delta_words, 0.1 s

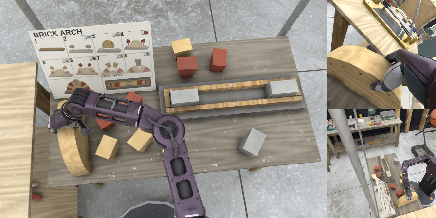R -326 942 246, 1 100 0, -98 1 -21, 49, tips 13 9 105, 17 70 105, 4 70 105, -11 70 102, -23 75 92. Base. Camera 1873, 0 95 32, 100 0 0

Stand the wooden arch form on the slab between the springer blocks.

R up 2 tipaway 0 close 15t504544485i500474494m501485497r500493499l500498501 B500500500
